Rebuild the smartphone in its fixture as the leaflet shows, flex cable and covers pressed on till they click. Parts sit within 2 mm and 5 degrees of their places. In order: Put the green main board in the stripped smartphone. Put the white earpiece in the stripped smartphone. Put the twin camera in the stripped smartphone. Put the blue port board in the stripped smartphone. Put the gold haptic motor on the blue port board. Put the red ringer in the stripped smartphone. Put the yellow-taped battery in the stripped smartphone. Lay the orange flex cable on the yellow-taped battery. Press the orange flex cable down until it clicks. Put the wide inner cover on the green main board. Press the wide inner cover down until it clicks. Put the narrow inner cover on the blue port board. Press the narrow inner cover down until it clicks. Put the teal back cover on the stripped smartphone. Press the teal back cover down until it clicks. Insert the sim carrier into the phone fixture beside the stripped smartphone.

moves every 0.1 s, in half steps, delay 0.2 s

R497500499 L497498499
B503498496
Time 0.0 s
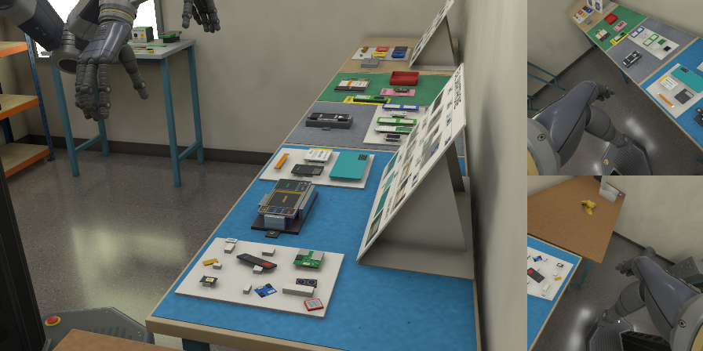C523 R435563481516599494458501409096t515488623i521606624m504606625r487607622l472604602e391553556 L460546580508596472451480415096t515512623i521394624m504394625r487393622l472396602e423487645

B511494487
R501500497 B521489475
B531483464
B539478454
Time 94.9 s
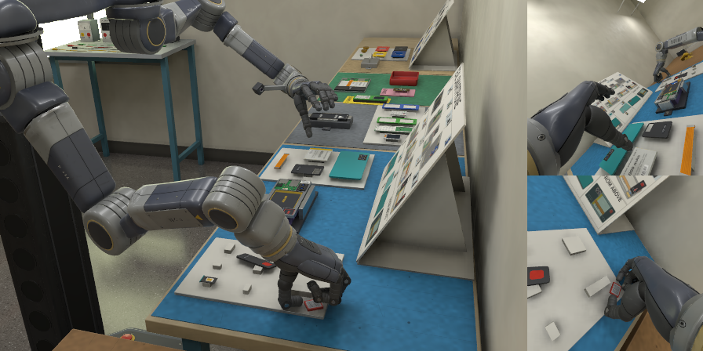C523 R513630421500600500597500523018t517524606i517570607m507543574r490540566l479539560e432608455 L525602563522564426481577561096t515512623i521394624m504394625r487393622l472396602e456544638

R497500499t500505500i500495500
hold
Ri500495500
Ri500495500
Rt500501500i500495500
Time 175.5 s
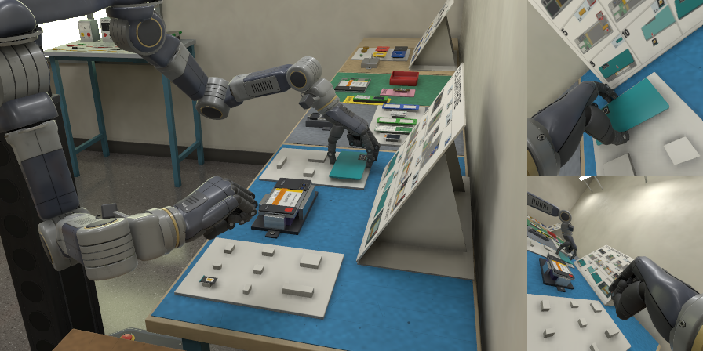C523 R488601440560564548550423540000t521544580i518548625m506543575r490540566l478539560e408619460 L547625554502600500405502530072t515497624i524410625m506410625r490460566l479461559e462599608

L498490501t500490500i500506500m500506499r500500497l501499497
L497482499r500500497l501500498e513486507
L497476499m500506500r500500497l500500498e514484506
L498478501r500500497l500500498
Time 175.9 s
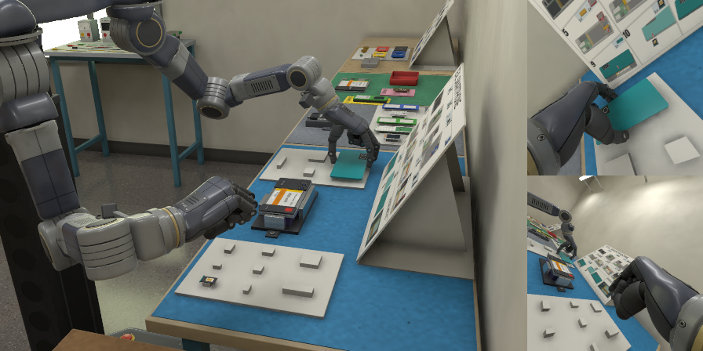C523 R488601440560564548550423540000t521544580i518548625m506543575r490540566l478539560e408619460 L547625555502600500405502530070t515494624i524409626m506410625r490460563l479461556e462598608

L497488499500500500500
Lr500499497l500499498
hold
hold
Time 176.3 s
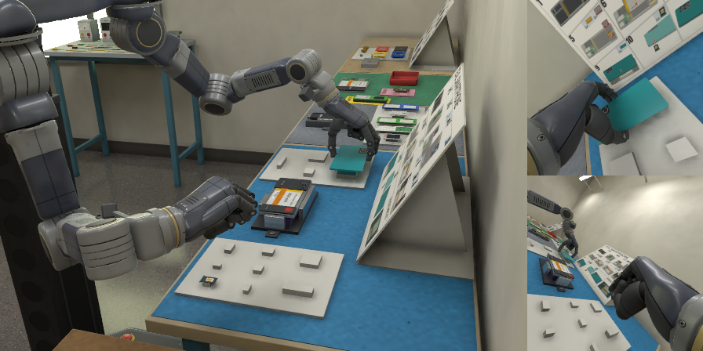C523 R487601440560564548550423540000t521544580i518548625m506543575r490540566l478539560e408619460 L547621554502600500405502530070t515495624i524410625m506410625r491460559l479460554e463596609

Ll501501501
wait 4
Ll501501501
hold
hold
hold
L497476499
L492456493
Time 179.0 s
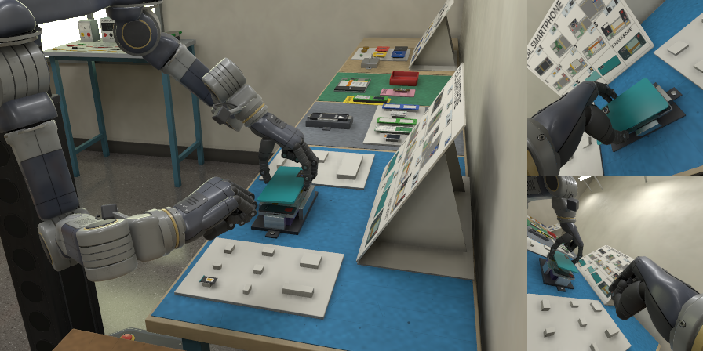C523 R487601440560564548550423540000t521544580i518548625m506543575r490540566l478539560e408619460 L506614505508600502405507531070t515495624i524410625m506410625r491459558l480461554e476599583

hold
hold
hold
L499502503
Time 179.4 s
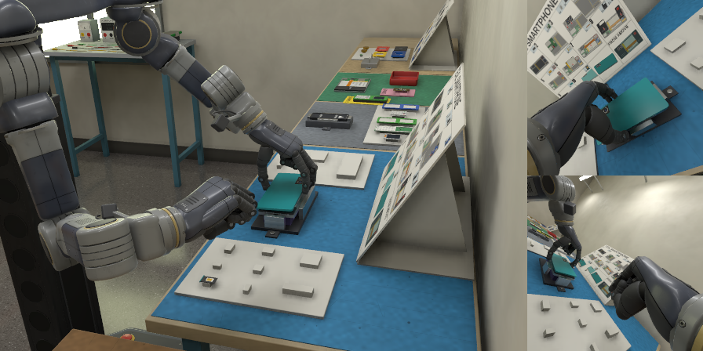C523 R487601440560564548550423540000t521544580i518548625m506543575r490540566l478539560e408619460 L506617504508600502405507531070t515495624i524410625m506410625r491459558l480461554e475600583

L499506503
L499506503
L498504501
hold
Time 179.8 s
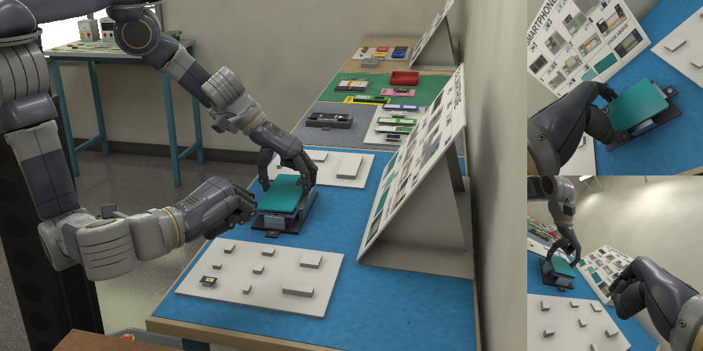C523 R487601440560564548550423540000t521544580i518548625m506543575r490540566l478539560e408619460 L506618504507600502405506531070t515495624i524410625m506410625r491459558l480461554e474600584

L498500501
L499500503
L498500505
L498500505
L500498504
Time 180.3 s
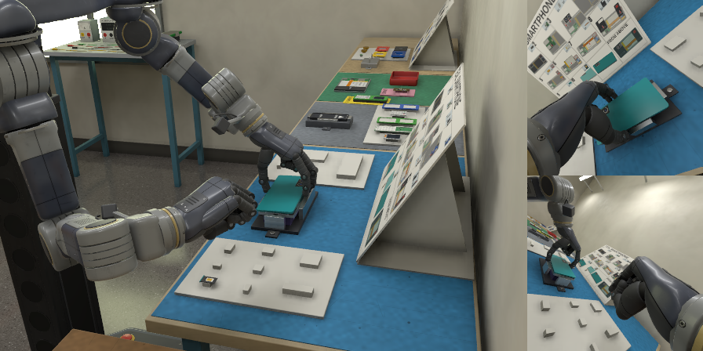C523 R487601440560564548550423540000t521544580i518548625m506543575r490540566l478539560e408619460 L506619504507600502405507531070t515495624i524410625m506410625r491459558l480461554e474601584

L500500504497500499500
L499502503496500500500
L500502500
L502500499
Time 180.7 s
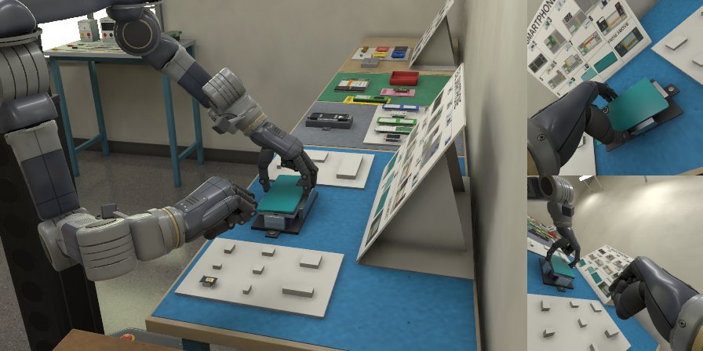C523 R487601440560564548550423540000t521544580i518548625m506543575r490540566l478539560e408619460 L506619505508600501405507531070t515495624i524410625m506410625r491459558l480461554e473601585

L504500498
L504500498
L502500499500500504500
L500500500501500506500
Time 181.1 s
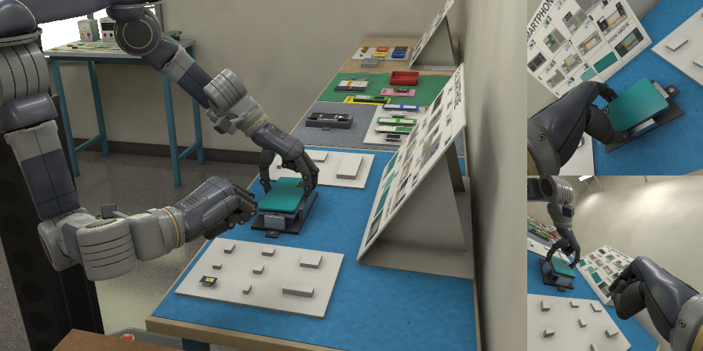C523 R487601440560564548550423540000t521544580i518548625m506543575r490540566l478539560e408619460 L507619505507600500405507531070t515495624i524410625m506410625r491459558l480461554e472601585

hold
hold
L498500501500500500500
hold
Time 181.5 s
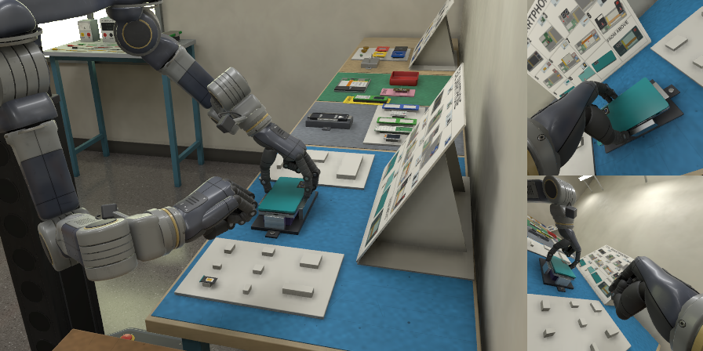C523 R487601440560564548550423540000t521544580i518548625m506543575r490540566l478539560e408619460 L507619505504600501405504531070t515496624i524411625m506411625r491459558l480461554e473601584

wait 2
Lt500495500i500502500m500502500
Lt500499500i500500501m500500501
Lt500501500i500498500m500498500
Lt500503500i500497500m500497500
Lt500504500i500496500m500496500
Lt500505500m500495500r500500502l500500501
Lt500503500r500500504l500500502
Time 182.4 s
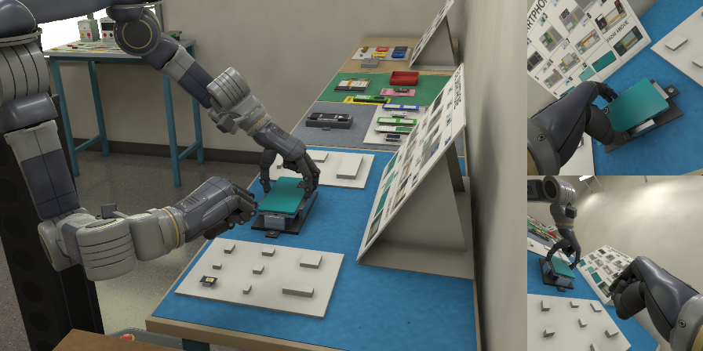C523 R487601440560564548550423540000t521544580i518548625m506543575r490540566l478539560e408619460 L507619505504600501405504531074t515498624i524409625m506409626r491459558l480461554e473601584

Lt500501501m500499500l499499504
L499494503r499500502l500500503
L499488503t500499500r499500502l500500503
L498480501
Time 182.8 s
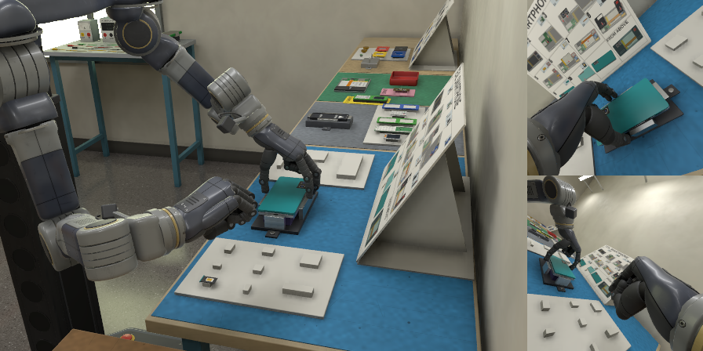C523 R487601440560564548550423540000t521544580i518548625m506543575r490540566l478539560e408619460 L507620505504600501405504531082t515502624i524405626m506405626r491459561l479461556e473601584

L500472500r500500502
L500474500r500500502
Lr500500502
Lr500500502
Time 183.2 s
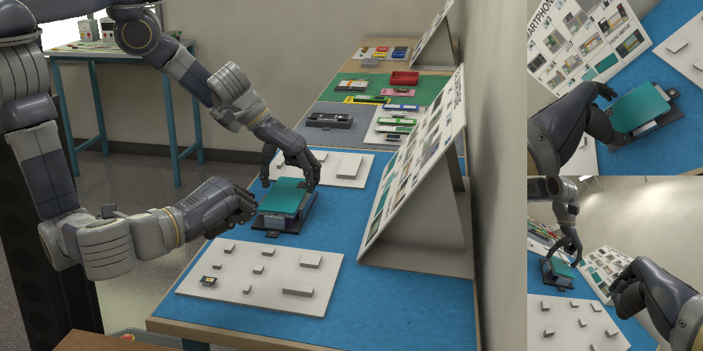C523 R487601440560564548550423540000t521544580i518548625m506543575r490540566l478539560e408619460 L507616505504600501405504531081t515501624i524405626m506405626r490460563l479461559e475600583

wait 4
L499500503
hold
hold
hold
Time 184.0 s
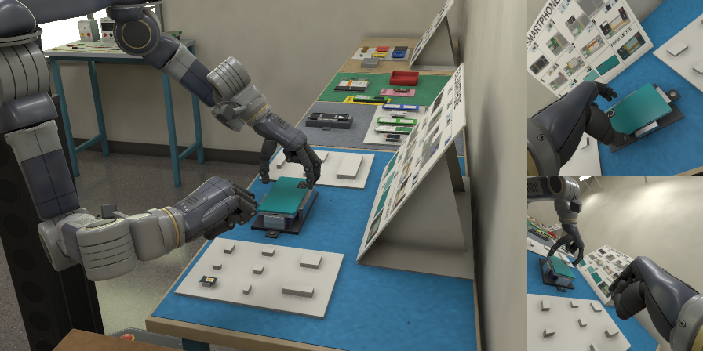C523 R487601440560564548550423540000t521544580i518548625m506543575r490540566l478539560e408619460 L507614505504600501405504531081t515501624i524405626m506405626r490460566l479461559e476599583

Lt500491501i500507500m500508500
L497500499501500502500t500487501i500511500m500511500
L496500497t500488500i500510500m500512500
L496500497t500492500i500510500m500506500
L496502497498500501500t500499500i500504500m500505500
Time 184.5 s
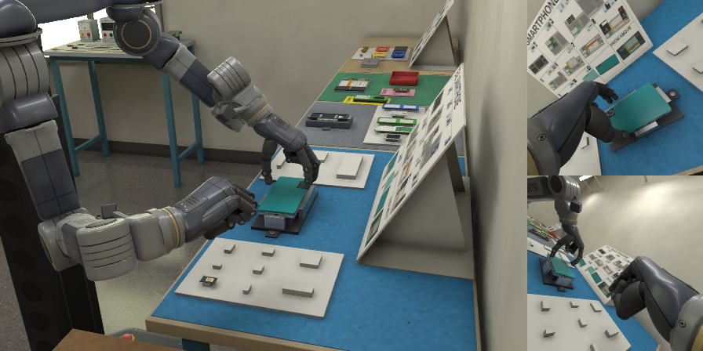C523 R487601440560564548550423540000t521544580i518548625m506543575r490540566l478539560e408619460 L507614505503600501405503531063t515492625i524414626m506414626r490460566l479461559e476599583

L496502497t500498500i500504500m500504500
L498502496499500503500t500498500
L498502496t500501500i500501500e507494496
L496502497t501492499i500505499m500505499r500500499e505494497
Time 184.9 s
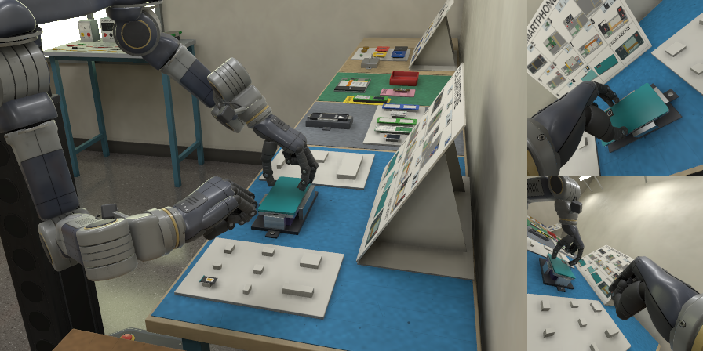C523 R487601440560564548550423540000t521544580i518548625m506543575r490540566l478539560e408619460 L506615504502600501405502531051t515487625i524421626m506421626r490460566l479461559e476599582

L496500497500498500500t500498500i500501500m500500499r500500501
L496500497499498503500i500499500m500499500r500500501
L496500497
Lt500501500
